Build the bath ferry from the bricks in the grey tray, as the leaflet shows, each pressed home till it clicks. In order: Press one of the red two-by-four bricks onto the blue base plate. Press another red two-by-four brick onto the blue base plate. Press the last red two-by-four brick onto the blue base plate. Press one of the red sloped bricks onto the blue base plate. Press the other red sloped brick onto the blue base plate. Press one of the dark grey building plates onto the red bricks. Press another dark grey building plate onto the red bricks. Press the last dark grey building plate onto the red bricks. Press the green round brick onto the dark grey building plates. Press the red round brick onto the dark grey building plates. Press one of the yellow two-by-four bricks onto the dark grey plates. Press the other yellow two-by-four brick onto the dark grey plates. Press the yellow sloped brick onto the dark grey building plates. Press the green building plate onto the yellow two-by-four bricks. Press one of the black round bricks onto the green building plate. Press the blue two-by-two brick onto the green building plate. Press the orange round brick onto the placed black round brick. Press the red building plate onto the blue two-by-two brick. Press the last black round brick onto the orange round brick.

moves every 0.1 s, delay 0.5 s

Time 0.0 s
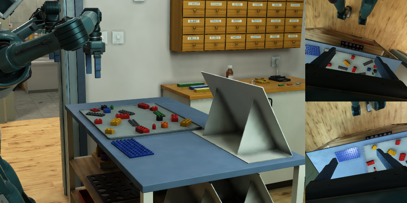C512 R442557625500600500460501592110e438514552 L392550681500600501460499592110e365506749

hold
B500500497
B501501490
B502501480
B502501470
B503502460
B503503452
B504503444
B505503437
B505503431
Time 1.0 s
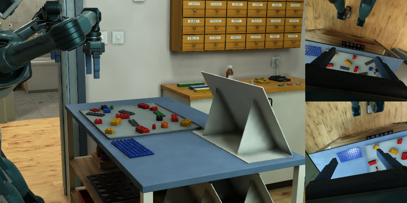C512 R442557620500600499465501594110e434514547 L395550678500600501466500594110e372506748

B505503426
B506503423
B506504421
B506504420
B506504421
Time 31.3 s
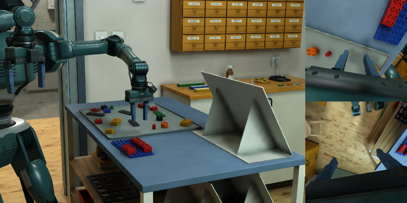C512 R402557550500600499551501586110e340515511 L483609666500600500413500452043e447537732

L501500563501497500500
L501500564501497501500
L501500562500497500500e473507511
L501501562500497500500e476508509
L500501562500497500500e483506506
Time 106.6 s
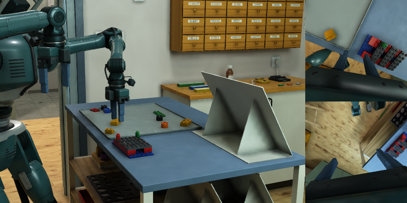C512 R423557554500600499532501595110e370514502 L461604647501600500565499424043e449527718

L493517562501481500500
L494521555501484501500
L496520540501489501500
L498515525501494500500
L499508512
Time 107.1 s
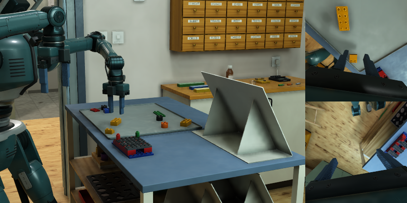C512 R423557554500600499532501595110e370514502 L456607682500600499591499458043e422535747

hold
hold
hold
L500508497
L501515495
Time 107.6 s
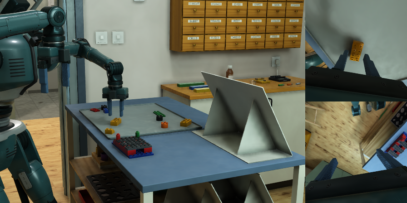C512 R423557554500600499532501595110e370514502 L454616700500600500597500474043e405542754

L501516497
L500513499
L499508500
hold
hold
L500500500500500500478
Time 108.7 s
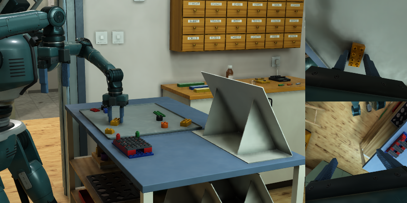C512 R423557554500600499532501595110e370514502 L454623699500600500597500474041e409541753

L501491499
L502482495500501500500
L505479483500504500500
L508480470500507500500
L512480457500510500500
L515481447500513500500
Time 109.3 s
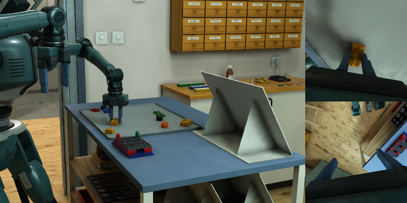C512 R423557554500600499532501595110e370514502 L454621699500600500597500474030e409541753

L517484442500515500500
L517488441499515500500
L517490439499516500500
L516492439499517500500
L516495440499517500500
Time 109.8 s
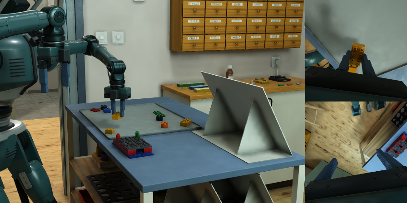C512 R423557554500600499532501595110e370514502 L460610681500600501592500460030e426536744

L517496439499517500500e529494445
L517498441499517500500
L517500440499517500500
L516504441500515500500
L516507442500514499500
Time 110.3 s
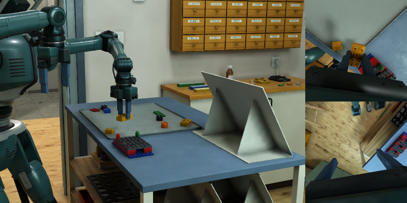C512 R423557554500600499532501595110e370514502 L469605649500600501575501434030e450530717

L516512445499513499500
L514517453499511499500
L510517467499508499500
L507513482
L504508493500501500500
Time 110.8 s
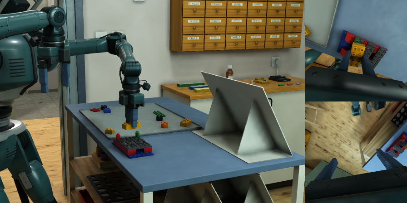C512 R423557554500600499532501595110e370514502 L479606616499600501552501414030e459532685

hold
hold
hold
hold
L503502501
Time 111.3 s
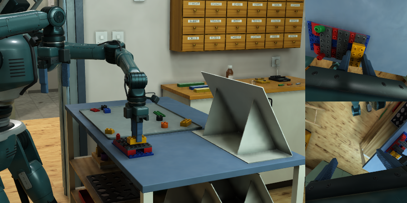C512 R423557554500600499532501595110e370514502 L484614600500600500541500409030e459539668

L504504501
L503505500
L501504500
hold
hold
L500507500
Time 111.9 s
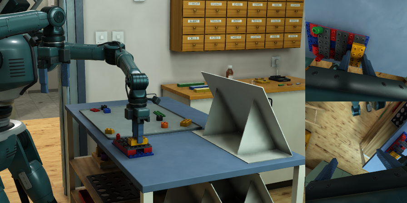C512 R423557554500600499532501595110e370514502 L485615600500600500541501409030e459540667

L500513500
L500517500
L500519500
hold
L500518501
hold
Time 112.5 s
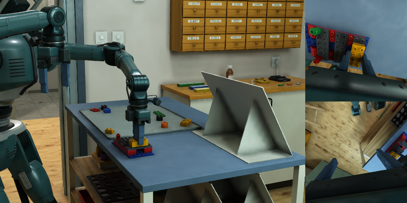C512 R423557554500600499532501595110e370514502 L485615600500600500541500409030e459541667

hold
L500510500
L500502500500501500510
L500501500500501500507
L500500500
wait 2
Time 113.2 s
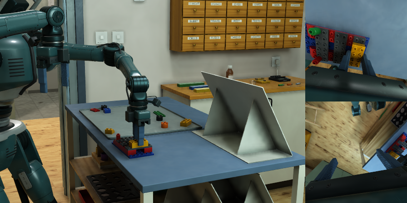C512 R422557554500600499532501595110e370514502 L485616600500600500541500409030e459541667

hold
L500489501
L501479504500500500538
L505478517500502500500
L508484532500506499500
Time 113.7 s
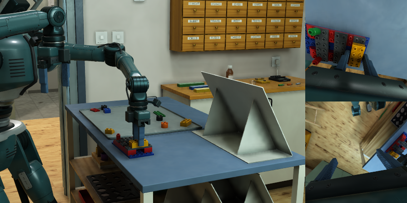C512 R423557554500600499532501595110e370514502 L485616600500600500540500408037e459541667

L513487547500510498500e502486542
L517488559501512498500
L519492563501514498500
L521496565501515498500
L521500563501515498500
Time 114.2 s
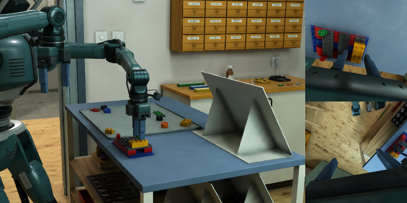C512 R423557554500600499532501595110e370514502 L486609606501600500538500407056e460536675

L523501563501516497500
L525502562501517497500
L527503562500517497500e486502533
L530505560500516497500
L532505557500516497500
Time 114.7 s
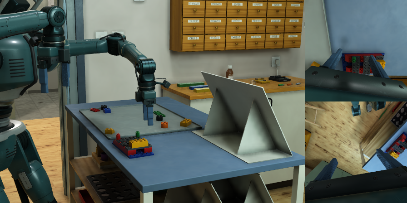C512 R423557554500600499532501595110e370514502 L497604641505600500511500401075e456532703

L535508554500515498500
L538510550500514498500
L538513541500512497500
L537516530499510498500
L532516520499508499500
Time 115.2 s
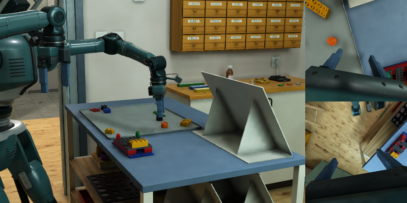C512 R423557554500600499532501595110e370514502 L510606671510600498483500402075e449535720

L524515512500505498500
L514511505500503498500
L506505501
hold
hold
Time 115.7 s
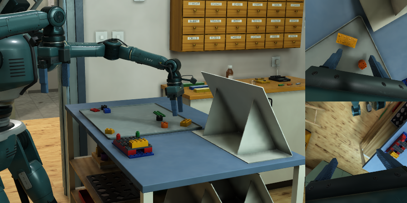C512 R423557554500600499532501595110e370514502 L530612694511599494461499408075e453543711

hold
L501507501501501500500
L502513503500502500500
L502515502
L501512501
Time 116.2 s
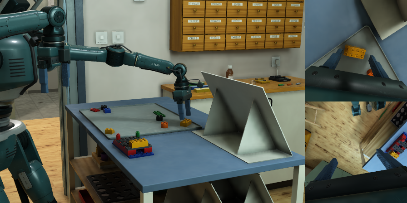C512 R423557554500600499532501595110e370514502 L535616697513599494457500410075e455546706

L500507500
hold
hold
L500500500501500500478
hold
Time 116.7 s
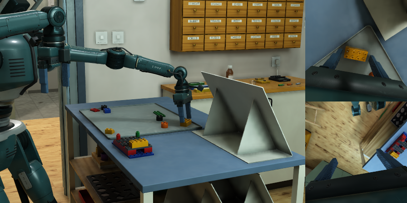C512 R423557554500600499532501595110e370514502 L536621698513599494456500410075e456550702

hold
hold
hold
hold
hold
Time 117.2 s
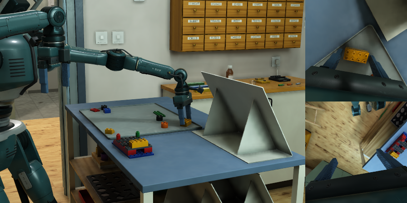C512 R423557554500600499532501595110e370514502 L536622698513599494456501410066e456550702

hold
L499488500
L498475499500501500500
L494469497499503500500
L490469494499505500500
L483475490500505501500
L477482486500505501500
Re500500500 L472491484500506500500e486486526
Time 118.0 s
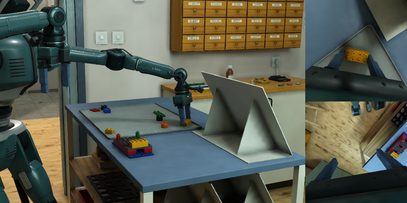C512 R423557554500600499532501595110e370514502 L536618698513599495456501410062e455547705

L469496480500506500500
L468499472500507501500
L468500464500509501500
L467500455500511500500
L467500449500512500500
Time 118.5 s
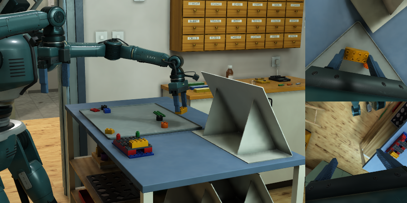C512 R423557554500600499532501595110e370514502 L527605692512599493448501415062e449537720

L469500444500512501500
L471501443500512501500
L472501442500512501500e513496476
L473500443499512500500e514495472
L474500442499512500500
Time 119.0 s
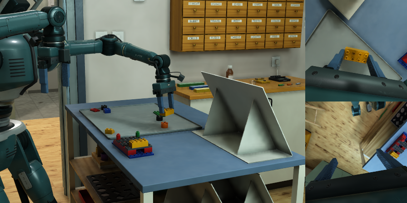C512 R423557554500600499532501595110e370514502 L509605673511599491434501425062e446535723

L474500441500511500500
L474501442500511500500
L475501444500510500500
L479505454499508500500
L486510468499505500500
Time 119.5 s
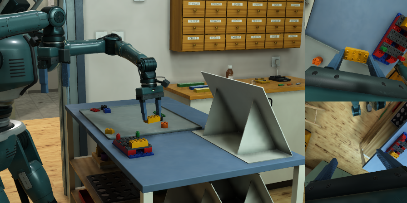C512 R423557554500600499532501595110e370514502 L494605642508599489419500441062e454534709

L493516484499503500500e502505485
L498517495500502500500
L500511500
hold
hold
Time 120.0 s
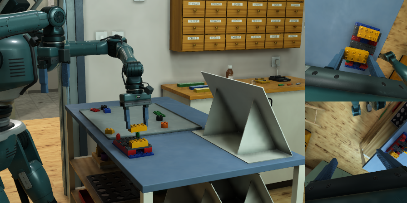C512 R423557554500600499532501595110e370514502 L481607614506599488410500457062e459536689

hold
L499503500
L498505500
L498505500
L500503500
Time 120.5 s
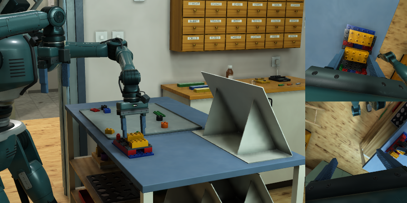C512 R423557554500600499532501595110e370514502 L480612611506599488409500459062e459537687

hold
L500501500
hold
hold
L500506500
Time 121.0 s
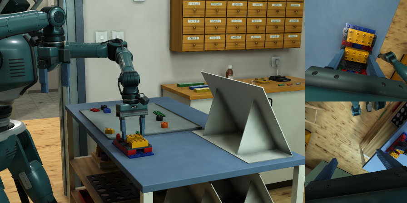C512 R423557554500600499532501595110e370514502 L480614611506599488409500459062e459538687

L500512500
L500516500
L500519500
L500517500
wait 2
L500509500
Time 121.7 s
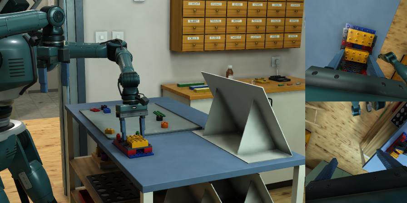C512 R422557554500600499532501595110e370514502 L480615611507599487409501459063e459539687

L500502500501500501510
L500500500501500501507
hold
hold
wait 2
L500491500
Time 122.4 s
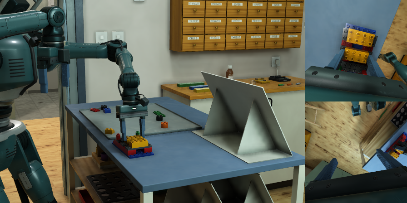C512 R423557554500600499532501595110e370514502 L480615611506599488409500459068e459539687

L498482503500501500500
L493481513500504500500
L487485525501509500500
L481488538503514501500
L475490547504519501474
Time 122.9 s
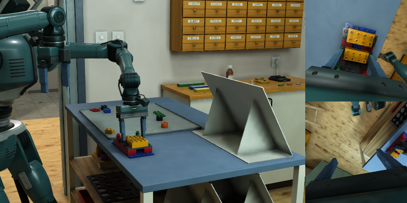C512 R423557554500600499532501595110e370514502 L480613611506599488409500459069e459538687

L473495552504522501500
L472502554505523501500e482495544
L473508554506524500500
L474513552506524500500
L476519548505520500500
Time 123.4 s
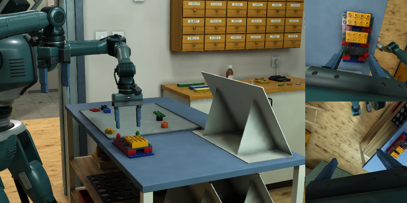C512 R423557554500600499532501595110e370514502 L469605629502600490401501483060e456533704

L479522542504516500500
L485518529503511500500
L491513517501506500500
L496507508
hold
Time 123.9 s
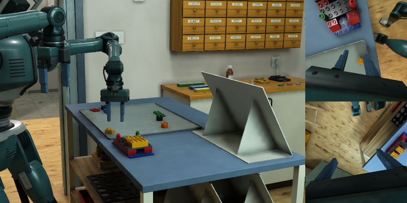C512 R423557554500600499532501595110e370514502 L456610655500600498402501521043e444534726

hold
hold
L499507498
L498513497
L498514498
